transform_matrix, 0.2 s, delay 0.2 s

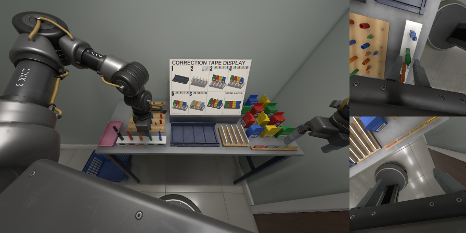R 446 -385 210, 0 0 -100, 0 -100 0, 110. L 395 231 118, 0 0 -100, -96 -26 0, 25. Camera 126 21 598, 63 18 -76, 27 -96 0
right matrix: 1.000 -0.001 -0.001 0.446 -0.001 -1.000 0.000 -0.385 -0.001 0.000 -1.000 0.210; gripper: 0.110
left matrix: 0.264 -0.964 -0.002 0.395 -0.964 -0.264 0.000 0.231 0.000 0.002 -1.000 0.118; gripper: 0.025

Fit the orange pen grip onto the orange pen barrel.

right matrix: 1.000 -0.001 0.000 0.445 -0.001 -1.000 0.000 -0.385 0.000 0.000 -1.000 0.210
left matrix: 0.264 -0.965 -0.001 0.424 -0.965 -0.264 -0.001 0.261 0.000 0.001 -1.000 0.171
